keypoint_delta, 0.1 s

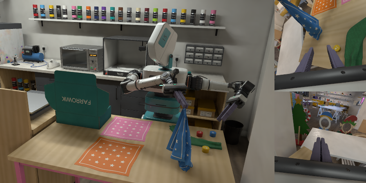R 253 402 1021, 25 28 -93, -97 0 -26, 2. L 503 530 1152, -66 64 -40, -7 48 87, 46. Base. Camera 747, 1 32 95, 100 -4 0

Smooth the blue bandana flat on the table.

R501524509494506501503506504 L496495499513508496502507506 B500500500
